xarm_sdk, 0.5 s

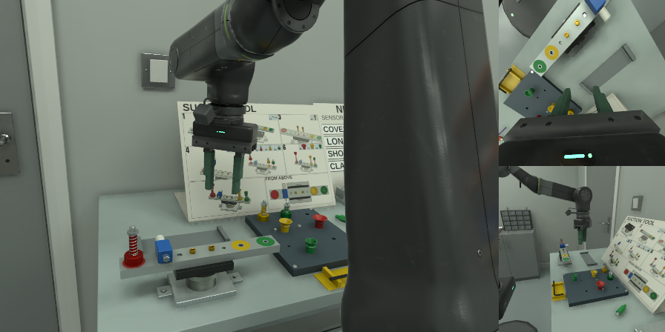R 582 4 143, 0 0 -100, 61 79 0, 42. Base. Camera 18 194 364, 88 -38 -29, -37 -92 7
arm.set_servo_cartesian([581.7, 4.0, 142.8, -180.0, -0.3, 142.6])
arm.set_gripper_position(328)
base.move(0.0, 0.0, 0.0)

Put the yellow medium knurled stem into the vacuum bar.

arm.set_servo_cartesian([648.9, -106.0, 102.4, -179.9, 0.0, 197.6])
base.move(0.1, -0.1, 0.0)
